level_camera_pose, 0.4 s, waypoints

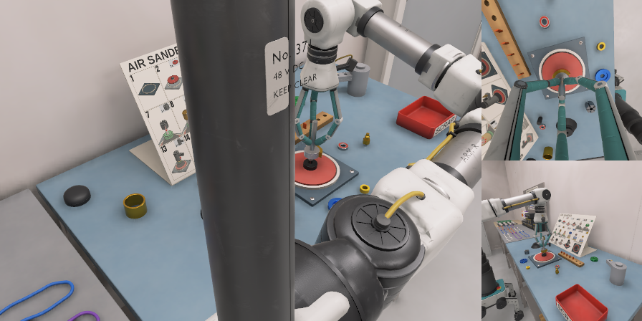R 162 603 841, 0 100 0, -5 0 -100, 7, tips 0 -10 199, 9 5 199, -8 5 199. Base. Camera 705, -1 62 79, 100 1 0
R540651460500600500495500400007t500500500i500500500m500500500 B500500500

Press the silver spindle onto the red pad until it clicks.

R540654460500600500495500400000t500509497i487493494m513492494
